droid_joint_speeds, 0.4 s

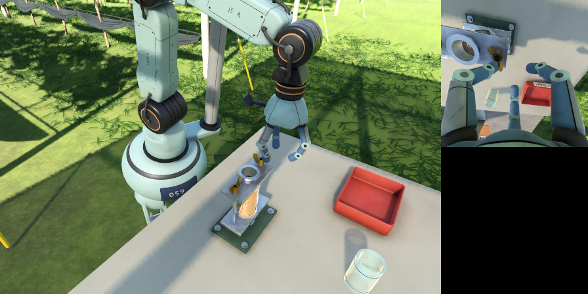R joints -28 -4 105 -6 69 -64, 342 164 195, 0 0 -100, -5 100 0, 51, tips 0 -37 147, 27 16 147, -27 16 147. Torso joints 143. Camera 705 -197 581, -70 39 -60, 49 87 0

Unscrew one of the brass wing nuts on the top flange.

[0.00, -0.15, 0.18, 0.00, -0.03, 0.49, 0.67, 0.000, 0.006, -0.001, 0.000, 0.000, 0.000, 0.000, 0.000, 0.000, 0.000]
